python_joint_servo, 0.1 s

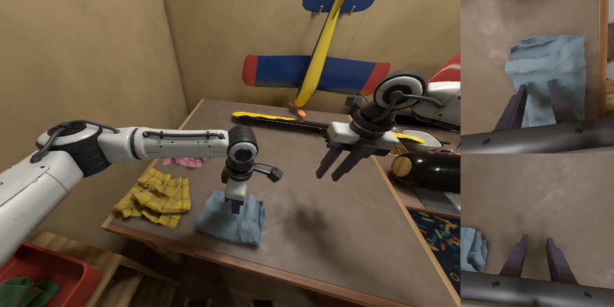R joints 100 63 -96 109 -84 89 57, 434 -293 927, 1 5 -100, -19 -98 -5, 35. L joints 81 10 -92 96 81 -87 -16, 392 -23 829, 0 0 -100, -97 23 0, 41. Torso joints 328. Base. Head 0 45. Camera 151 0 1300, 71 0 -71, 0 -100 0
right.servo_j([1.742, 1.092, -1.676, 1.898, -1.458, 1.548, 0.990])
right.gripper.move(0.035)
left.servo_j([1.419, 0.173, -1.611, 1.679, 1.416, -1.522, -0.287])
left.gripper.move(0.041)
torso.move(0.328)
base.move(0.000, 0.000, 0.000)
head.move(0.002, 0.786)

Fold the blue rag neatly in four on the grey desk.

right.servo_j([1.741, 1.091, -1.676, 1.897, -1.457, 1.548, 0.990])
left.servo_j([1.406, 0.175, -1.621, 1.672, 1.402, -1.511, -0.293])
left.gripper.move(0.038)
head.move(0.005, 0.785)
